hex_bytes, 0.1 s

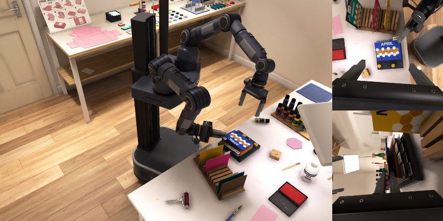R 309 997 991, 98 13 -14, -14 98 -11, 9. L 413 829 1011, -22 94 -26, -45 14 88, 110. Base. Camera 1826, 0 64 77, 100 0 0

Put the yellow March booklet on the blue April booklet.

7FD80574A800800800E96800800800800800800000800800800
